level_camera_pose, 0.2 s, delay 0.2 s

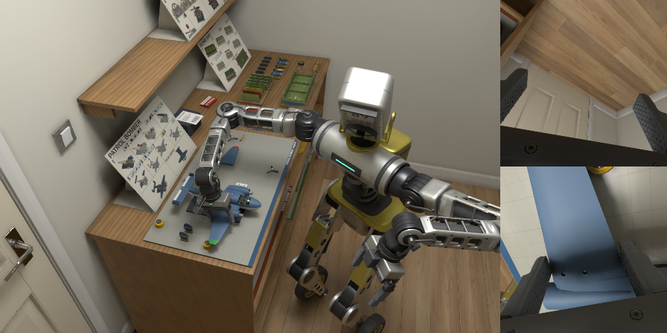R -140 1161 993, 20 98 -7, -93 21 29, 71. L 266 957 600, -33 94 -6, 18 0 -98, 110. Base. Camera 1228, -2 67 74, 100 3 0
R465790498520598493407521529071 L567739400467594494518500402110 B500500500

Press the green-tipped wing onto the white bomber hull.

R465794499523597492407524529064 L566739400467594494518500402110
